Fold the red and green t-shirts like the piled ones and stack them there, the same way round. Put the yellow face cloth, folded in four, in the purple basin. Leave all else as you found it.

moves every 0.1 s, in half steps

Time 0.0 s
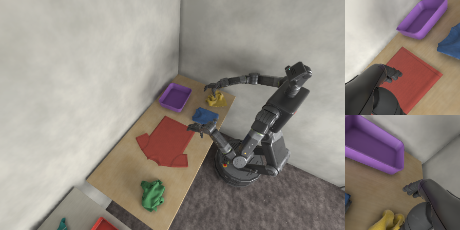C553 R598806547500600500430500572096t515488623i521606624m504606625r487607622l472604602e691766553 L555800436500600500570500428096t515512623i521394624m504394625r487393622l472396602e622792376

R502498500 L502498500
B500502501
B502507502
B503514504
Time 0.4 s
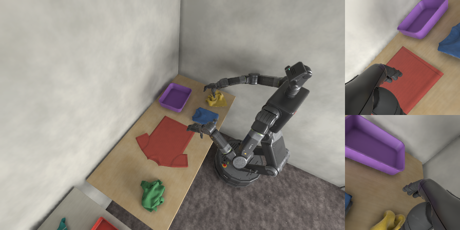C553 R597806545500600500430500572096t515488623i521606624m504606625r487607622l472604602e690766552 L554800434500600500570500428096t515512623i521394624m504394625r487393622l472396602e621792375

B505521507
B506528510
L498500498 B507534511
B508541513
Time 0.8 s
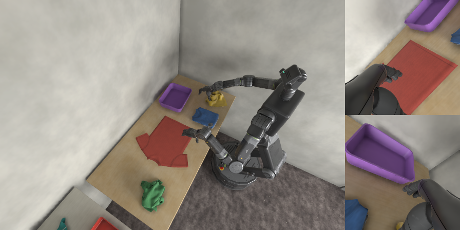C553 R582806535500600500428500569096t515488623i521606624m504606625r487607622l472604602e677766545 L543800423500600500572500431096t515512623i521394624m504394625r487393622l472396602e613792366

B510545515
B511549516
B511553518
B511556518
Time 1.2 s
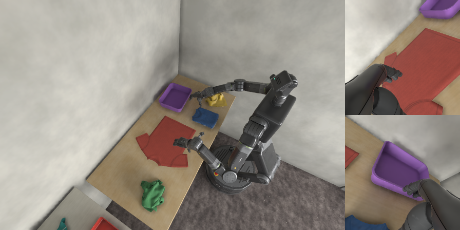C553 R559806516500600500424500566096t515488623i521606624m504606625r487607622l472604602e654766532 L526800402500600500575500434096t515512623i521394624m504394625r487393622l472396602e599792350

B512558519
B512560520
B512561520
B513561520
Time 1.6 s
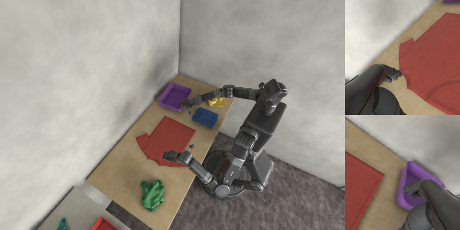C553 R533806493500600500421500561096t515488623i521606624m504606625r487607622l472604602e628766515 L507800377500600500579500439096t515512623i521394624m504394625r487393622l472396602e584792330

B513559520
B512557519
B511554517
B510551516
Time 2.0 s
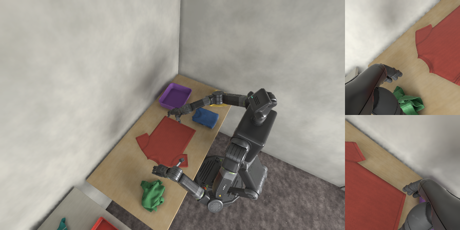C553 R510806470500600500417500556096t515488623i521606624m504606625r487607622l472604602e603766497 L490800353500600500582500443096t515512623i521394624m504394625r487393622l472396602e569792310

B510546516
B509541514
B507535512
B506529509
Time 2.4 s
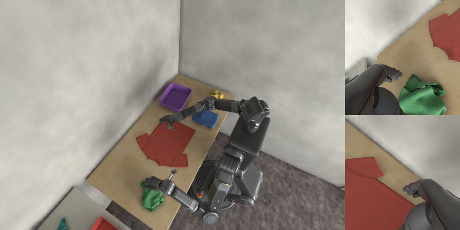C553 R495806453501600500415500553096t515488623i521606624m504606625r487607622l472604602e586766483 L480801335500600500585500447096t515512623i521394624m504394625r487393622l472396602e560792294

B505522507
B504516505
B502508503
hold
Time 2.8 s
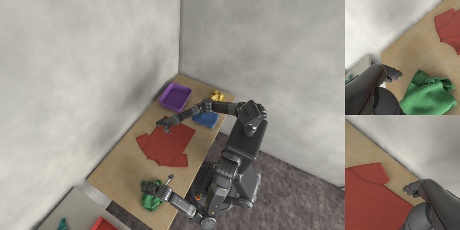C553 R490806447500600500415500552096t515488623i521606624m504606625r487607622l472604602e579766477 L476800329500600500585500448096t515512623i521394624m504394625r487393622l472396602e556792288

hold
hold
R502500496498500500500
R500502488494502502500
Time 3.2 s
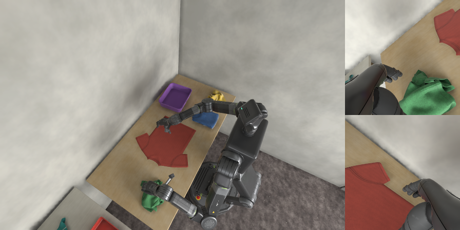C553 R491806447500600499415501552096t515488623i521606624m504606625r487607622l472604602e579766477 L477800329500600500585500448096t515512623i521394624m504394625r487393622l472396602e556792288

R500508482486504502500
R504512474478506504500e506510500
R506514466468508506500e510512504
R508516456460510506500e514518502
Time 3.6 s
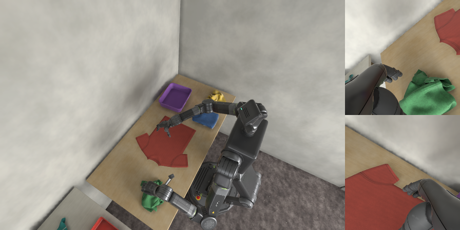C553 R490809439496598480417508556096t515488623i521606624m504606625r487607622l472604602e580769477 L477800329500600500585500448096t515512623i521394624m504394625r487393622l472396602e556792288

R508516446452514506500e516524500
R510512438444518504500e518528500
R512506432434522504500e522530502
R514498428426526502500e528534502
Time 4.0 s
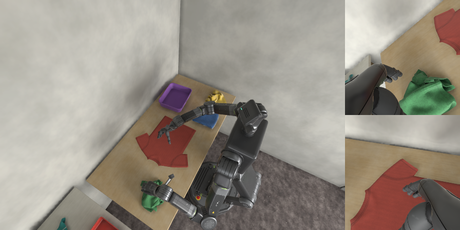C553 R492811424487580441425531559096t515488623i521606624m504606625r487607622l472604602e585775477 L477800329500600500585500448096t515512623i521394624m504394625r487393622l472396602e556792288

R514486430420530498500e530536500
R514474430410534495500e534538498
R516460436402538489500e538538496
R514444446392540485500e542540496
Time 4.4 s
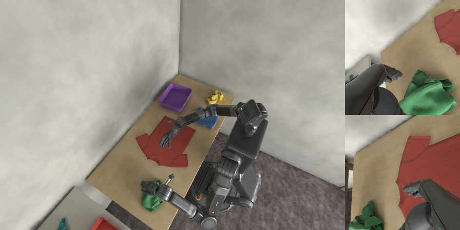C553 R494803408469528409442570541096t515488623i521606624m504606625r487607622l472604602e592783477 L477800329500600500585500448096t515512623i521394624m504394625r487393622l472396602e556791288

R512426462382542479500e546544494
R510410484372542475500e550544492
R508398510366540475500e552542490
R506394538366538475500e550538488
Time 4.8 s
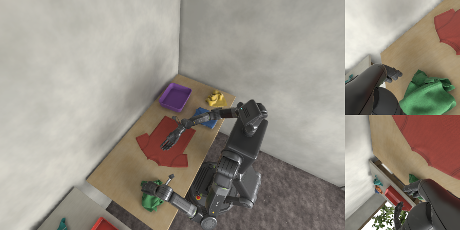C553 R494780407440454434460588474096t515488623i521606624m504606625r487607622l472604602e602792475 L477800329500600500585500448096t515512623i521394624m504394625r487393622l472396602e556792288

R504398568366536477500e548536486
R507406594368534483500e546534482
R511422616368534487500e544532478
R515442630372534489500e540530476
